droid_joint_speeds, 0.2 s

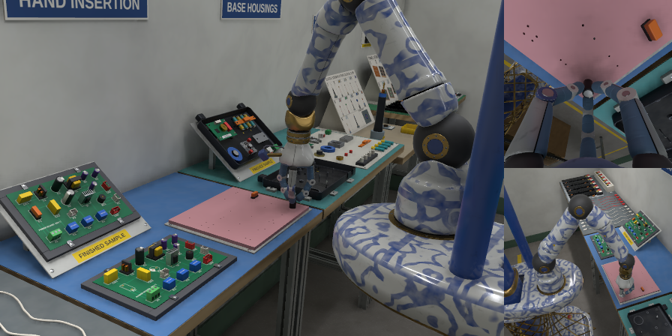R joints -4 32 -18 121 18 30 38, 443 -79 32, 0 0 -100, 41 -91 0, 14, tips 0 -15 146, 13 7 147, -13 7 147. Torso joints 509. Base. Camera -248 958 510, 60 -74 -31, -77 -64 5

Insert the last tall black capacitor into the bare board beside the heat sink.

[-0.02, -0.04, -0.02, 0.00, -0.02, 0.03, 0.01, 1.00, 0.000, 0.000, 0.000, 0.000, 0.000, 0.000, 0.000, 0.000, 0.000, 0.000, 0.000, 0.000, 0.00]
